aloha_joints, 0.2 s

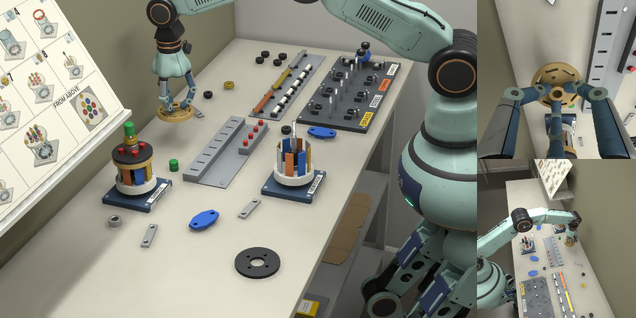R joints 23 47 58 3 67 -143, 586 -255 115, 1 0 -100, -48 88 0, 21, tips 0 -18 146, 18 10 146, -16 9 146. Torso joints 280. Base. Camera 636 1422 977, -10 -84 -52, -99 15 -4
[0.406, 0.824, 1.017, 0.058, 1.172, -2.498, 0.15, 0.000, -0.018, 0.146, 0.018, 0.010, 0.146, -0.016, 0.009, 0.146, 0.280, 0.000, 0.000, 0.000]

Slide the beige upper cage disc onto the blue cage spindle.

[0.376, 0.636, 1.287, 0.057, 1.096, -2.303, 0.05, 0.000, 0.002, 0.135, -0.008, -0.005, 0.129, 0.009, -0.005, 0.129, 0.280, 0.000, 0.000, 0.000]
